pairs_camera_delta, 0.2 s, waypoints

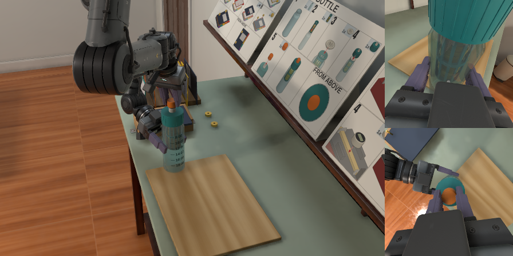R -60 -82 1327, 10 64 76, 95 18 -27, 28. L -60 49 1412, 65 64 -41, -73 37 -57, 68. Base. Camera 920, 0 -84 -55

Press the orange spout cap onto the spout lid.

R: position x=+0 y=+1 z=+0 rotation rx=+0.1 ry=+0.2 rz=+0.1 grip=-9 | L: position x=+0 y=+0 z=+0 rotation rx=-0.1 ry=+0.0 rz=+0.0 grip=-12 | base forward=+0 left=+0 turn_left=+0.0
